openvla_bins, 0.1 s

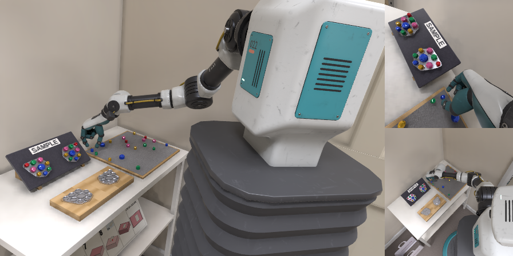R -406 66 1118, -14 91 38, -99 -11 -11, 11, tips 16 29 124, 16 65 125, 6 44 74, -10 40 67, -22 40 59. Base. Camera 591, 15 -91 -38

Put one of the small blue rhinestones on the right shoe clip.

128 130 129 128 128 128 29 128 128 128 128 128 128 128 128 128 128 128 128 128 128 128 128 128 128
